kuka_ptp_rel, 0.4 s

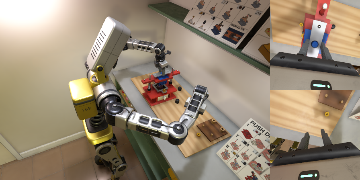R joints 85 47 -78 83 86 -98 5, 512 -280 185, 1 0 -100, 50 -86 0, 40. L joints 102 29 -90 86 89 -90 58, 527 115 254, 21 0 -98, 0 -100 0, 39. Torso joints 476. Base. Camera -76 -742 987, 30 68 -66, 91 -41 0

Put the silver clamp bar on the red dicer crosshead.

R: PTP_REL {A1 0.00, A2 0.03, A3 0.01, A4 0.05, A5 0.00, A6 0.00, A7 0.02}
L: PTP_REL {A1 -1.20, A2 0.21, A3 -0.40, A4 0.64, A5 -1.01, A6 1.02, A7 0.47}
L: GRIP(0.1)
